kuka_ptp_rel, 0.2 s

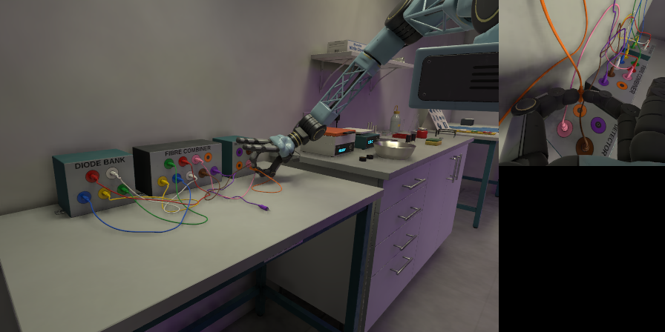R joints 58 78 37 93 -140 -32 25, 760 -152 53, 47 69 -55, 6 60 80, 4, tips 0 -16 159, 30 122 159, 0 11 161, -30 122 159. Torso joints 708. Camera 68 702 330, 62 -74 -24, -76 -65 2

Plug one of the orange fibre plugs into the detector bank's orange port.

PTP_REL {A1 -0.87, A2 0.64, A3 -0.86, A4 -1.83, A5 -0.28, A6 -2.12, A7 1.01}
GRIP(0.0)
